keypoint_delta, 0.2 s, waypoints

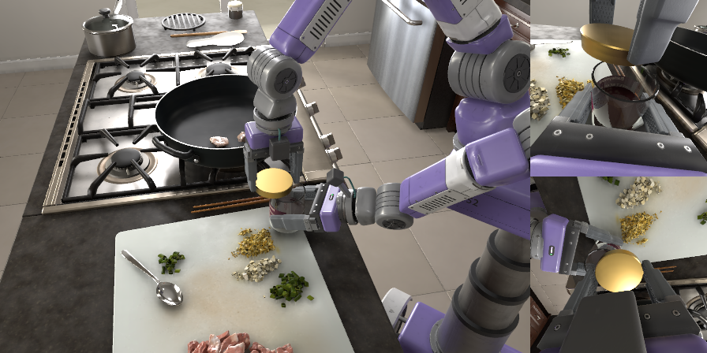R 11 552 657, 0 100 0, -97 0 -26, 75. L 32 638 667, -91 29 31, 32 0 95, 75. Camera 691, -1 64 77, 100 1 0

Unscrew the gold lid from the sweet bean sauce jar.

R473504492492500458507500540 L500500500498500491504500510
